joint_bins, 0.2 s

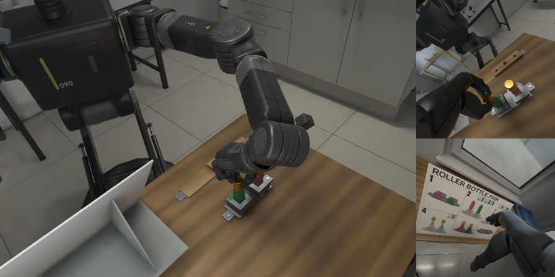R joints 123 44 -77 120 -98 98 -105, 453 -138 283, 0 0 -100, 100 0 0, 96, tips 15 -12 123, 21 106 124, 4 106 125, -13 107 122, -28 104 102. L joints 107 30 -105 46 126 -115 -140, 550 286 101, 0 -2 -100, 93 36 -1, 13, tips 15 -33 124, 24 -61 125, 6 -61 124, -10 -43 56, -22 -42 51. Torso joints 171. Base. Camera 944 115 641, -70 20 -69, 35 93 -9

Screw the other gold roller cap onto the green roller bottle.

128 128 128 128 128 128 128 255 128 128 128 128 128 128 128 128 128 128 128 128 128 128 128 141 118 94 133 132 130 80 0 128 128 128 128 128 128 128 128 128 128 128 128 128 128 128 128 128 128 128
